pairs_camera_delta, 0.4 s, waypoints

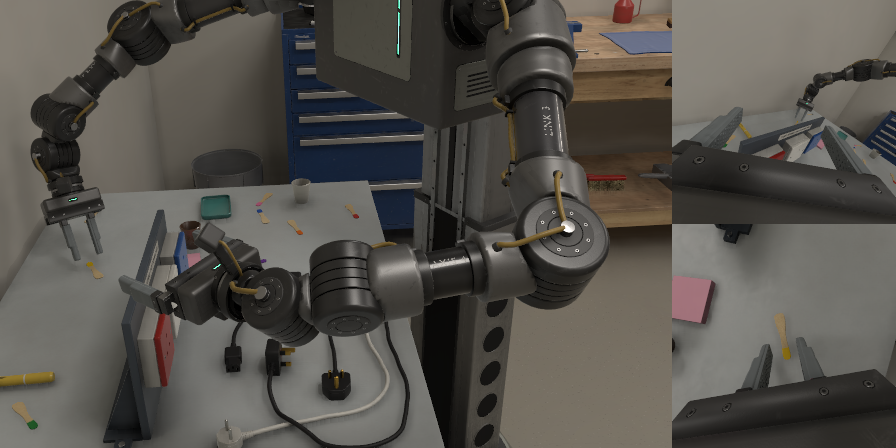R -505 56 1472, 30 95 3, -82 27 -50, 34. L -217 48 927, -77 -22 61, 63 -46 63, 110. Base. Camera 753, -2 -89 -46

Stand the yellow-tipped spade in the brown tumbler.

R: position x=+0 y=+17 z=+9 rotation rx=+0.4 ry=+0.1 rz=-0.3 grip=-8 | L: position x=+0 y=+0 z=+0 | base forward=+0 left=+0 turn_left=+0.0
